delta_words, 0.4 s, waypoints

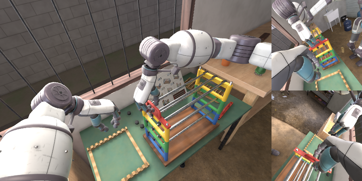R 14 485 422, 28 94 19, -80 34 -49, 12, tips 21 41 153, 34 73 154, 9 74 154. L -173 485 333, 0 100 0, -81 0 -59, 18, tips 21 -39 154, 33 -77 155, 9 -77 155. Base. Camera 918, -9 67 74, 99 13 0

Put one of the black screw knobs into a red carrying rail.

R right 17 up 40 away 8 tipaway 0 open 15t500494500i500507500m500507500 L right 13 up 31 away 36 tipaway 0 open 20t500510500i500489500m500490500 B500500500
